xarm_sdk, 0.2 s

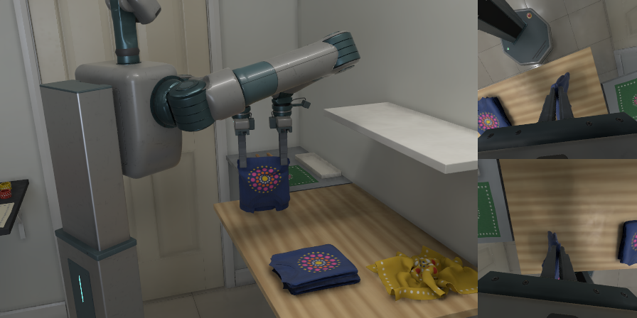R 565 -117 216, 1 0 -100, -67 -74 -1, 9. L 459 -22 216, 0 0 -100, 67 74 0, 8. Base. Camera -724 -1212 764, 67 68 -30, 70 -71 -5
right.set_servo_cartesian([564.6, -117.1, 216.3, -179.6, -0.2, -42.3])
right.set_gripper_position(57)
left.set_servo_cartesian([458.6, -21.8, 216.3, 179.9, -0.1, 137.6])
left.set_gripper_position(50)
base.move(0.0, 0.0, 0.0)

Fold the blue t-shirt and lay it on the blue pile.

right.set_servo_cartesian([546.6, -120.8, 248.1, -181.5, 0.1, -46.8])
right.set_gripper_position(32)
left.set_servo_cartesian([446.8, -20.0, 248.9, 181.5, -0.3, 132.9])
left.set_gripper_position(34)
base.move(0.1, -0.1, 0.0)
